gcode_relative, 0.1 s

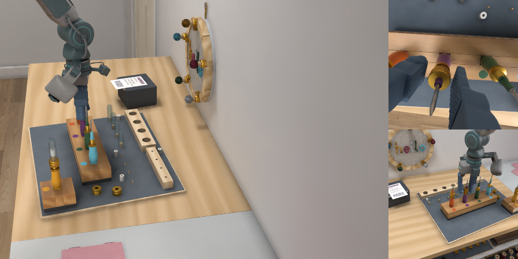R 458 264 132, 0 0 -100, 2 -100 0, 34. Base. Camera 625 -1000 822, 11 86 -51, 99 -10 4

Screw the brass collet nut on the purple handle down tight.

G91 G1 X0.8 Y1.5 Z-0.3 A-0.1 B-0.5 C5.0 S33.6
